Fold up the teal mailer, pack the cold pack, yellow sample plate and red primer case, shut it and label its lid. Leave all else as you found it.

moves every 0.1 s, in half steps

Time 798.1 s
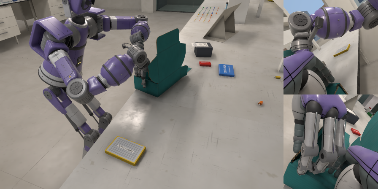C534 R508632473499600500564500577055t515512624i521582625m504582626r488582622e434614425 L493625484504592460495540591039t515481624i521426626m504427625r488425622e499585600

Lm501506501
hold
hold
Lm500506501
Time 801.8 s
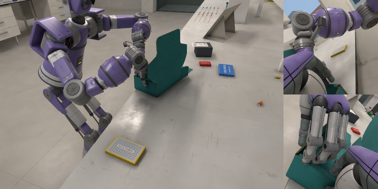C534 R506632469500600500564500577004t516538622i521557623m504558623r488560621e431614423 L493624485500593462499538593039t515481624i521426626m504427627r488425622e500581600

Rt502524489i499483494m501491497r500496499 Lm500499499
L500498500
hold
Rt501523490i498485494m500493497
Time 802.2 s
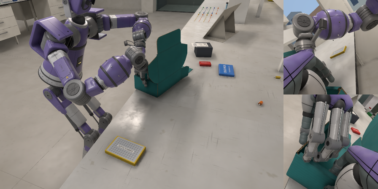C534 R506632470500600500564500577004t516537623i522556624m505557623r487557621e431614423 L493623485499593462500538593040t515481624i521426626m504426626r488425622e500580600

R500502500t500519493i498489496m499494498 Lt499500501
Rt499516494i499491497m499495498r500499500
Rt500512496i500494498m500496499
Rt499510496i501495498m501497498r501500500 L501506504
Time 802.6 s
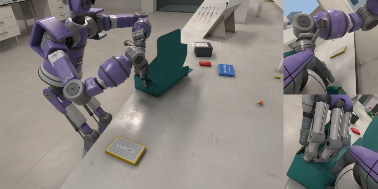C534 R506632470500600500564500577005t515537623i520556625m504557624r487557621e431614423 L493623485499593462500538593040t515481625i521426626m504426626r488425622e500580600

Rt499508498i500496499 L504510505t500499500
Rt499506498m500498498 L504514505
Rt499509497i500494498m500497499 L501514502
Rt499510497r499500500 L500516500t500500499
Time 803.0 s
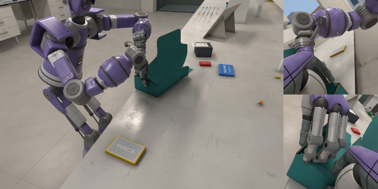C534 R506632470500600500564500577005t515536623i521556625m504557623r488558621e431614423 L493625486500592462500538592040t515481625i521426626m504425625r488425622e500581600

Rt499512496i500492497m500495498 L500518500502500499500
Rm500495498 L500522500
L500526500
Rt500511497i499493498r500499500 L500526500
